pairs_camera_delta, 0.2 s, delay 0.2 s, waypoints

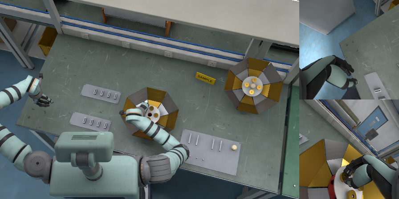R -33 66 1726, 3 38 92, 51 -80 32, 6, tips 6 31 103, 21 50 105, 6 50 103. L -523 18 1648, 61 34 72, 79 -38 -48, 16, tips 13 -25 105, 20 -54 105, 6 -54 106. Base. Camera 1718, -1 -41 -91

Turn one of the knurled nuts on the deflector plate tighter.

R: position x=+2 y=+7 z=+10 rotation rx=-1.0 ry=+3.2 rz=+7.0 grip=-6 thumb thumb_x=+7 thumb_y=+6 thumb_z=-1 index index_x=-2 index_y=-4 index_z=-1 middle middle_x=+0 middle_y=-1 middle_z=+0 | L: position x=+0 y=-2 z=+0 rotation rx=+0.3 ry=+0.3 rz=+0.0 grip=-1 thumb thumb_x=-1 thumb_y=+0 thumb_z=+0 index index_x=+0 index_y=+1 index_z=+0 middle middle_x=+0 middle_y=+0 middle_z=+0 | base forward=+0 left=+0 turn_left=+0.0
